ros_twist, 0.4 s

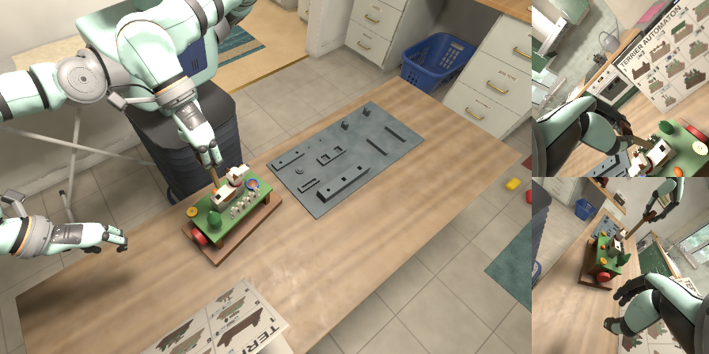R 428 -393 189, 0 0 -100, 53 85 0, 29, tips 12 18 104, 20 60 105, 5 60 105. L 472 -165 296, 1 1 -100, -100 -3 -1, 9, tips 13 -27 104, 20 -48 105, 5 -49 105. Base. Camera 767 -285 699, -40 37 -84, 69 73 -1

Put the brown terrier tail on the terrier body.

right_twist: {linear: {x: 0.001, y: 0.001, z: 0.000}, angular: {x: 0.00, y: 0.00, z: 0.00}}
right_gripper: {position: 0.029}
right_thumb: {thumb_x: 0.000, thumb_y: 0.000, thumb_z: 0.000}
right_index: {index_x: 0.000, index_y: 0.000, index_z: 0.000}
right_middle: {middle_x: 0.000, middle_y: 0.000, middle_z: 0.000}
left_twist: {linear: {x: -0.002, y: -0.007, z: -0.066}, angular: {x: 0.00, y: 0.01, z: 0.02}}
left_gripper: {position: 0.000}
left_thumb: {thumb_x: 0.000, thumb_y: 0.000, thumb_z: 0.000}
left_index: {index_x: 0.000, index_y: 0.000, index_z: 0.000}
left_middle: {middle_x: 0.000, middle_y: 0.000, middle_z: 0.000}
cmd_vel: {linear: {x: 0.000, y: 0.000}, angular: {z: 0.000}}
